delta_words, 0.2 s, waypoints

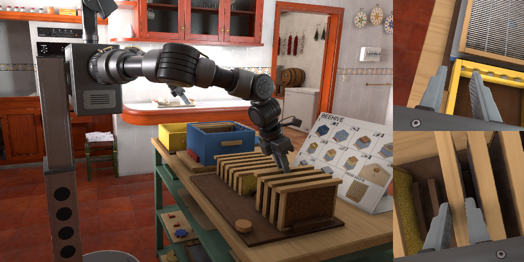R 285 324 865, 40 91 14, 35 0 -94, 19. L -54 234 1760, 58 79 21, 34 0 -94, 30. Base. Camera 470, 0 23 97, 100 -1 0

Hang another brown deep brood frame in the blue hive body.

R up 31 tipaway 0 close 19 L right 0 tipaway 0 B500500500
